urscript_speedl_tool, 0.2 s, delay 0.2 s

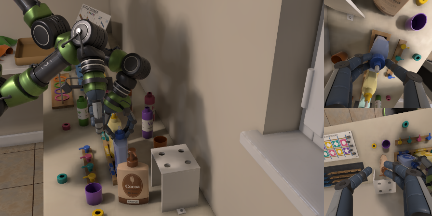R -170 511 908, 1 100 -1, -21 1 98, 26, tips 0 -22 146, 12 21 146, -12 21 147. L -140 652 1099, 2 100 1, -91 2 -41, 27, tips 0 23 145, 12 -21 146, -12 -21 146. Base. Camera 812, 0 45 89, 100 0 0

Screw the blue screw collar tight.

speedl(in_tool([0.000, 0.000, 0.000, 0.00, 0.00, 0.00]), a=5) # right
rq_move(202) # right
set_thumb([0.000, 0.000, 0.000]) # right
set_index([0.000, 0.000, 0.000]) # right
set_middle([0.000, 0.000, 0.000]) # right
speedl(in_tool([0.000, 0.000, 0.000, 0.00, 0.00, 0.00]), a=5) # left
rq_move(179) # left
set_thumb([0.000, 0.017, 0.000]) # left
set_index([0.000, -0.017, 0.000]) # left
set_middle([0.000, -0.019, 0.000]) # left
set_base([0.000, 0.000, 0.00])
